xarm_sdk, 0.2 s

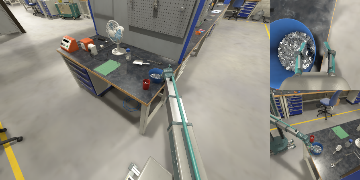R 825 473 40, 60 26 -76, 29 -95 -10, 53. Camera 17 219 715, 53 42 -74, 62 -79 0
arm.set_servo_cartesian([825.1, 473.0, 39.5, -172.4, -40.3, 11.7])
arm.set_gripper_position(466)

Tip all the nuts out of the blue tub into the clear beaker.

arm.set_servo_cartesian([825.1, 472.8, 39.3, -172.4, -40.3, 11.8])
